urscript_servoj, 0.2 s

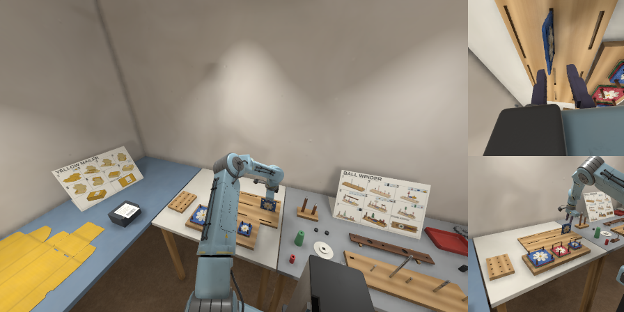R joints 71 62 -47 82 44 62 22, 13 -633 139, 7 -17 -98, -10 98 -17, 30. Torso joints 585. Base. Camera -29 99 818, 30 -82 -50, -94 -34 0
servoj([1.2315, 1.0892, -0.8133, 1.4272, 0.7738, 1.0837, 0.3830])
rq_move(149)
set_torso([0.585])
set_base([0.000, 0.000, 0.0000])

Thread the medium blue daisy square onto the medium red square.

servoj([1.2554, 1.1196, -0.8172, 1.3870, 0.7855, 1.1194, 0.4537])
set_base([0.000, 0.000, -0.0002])
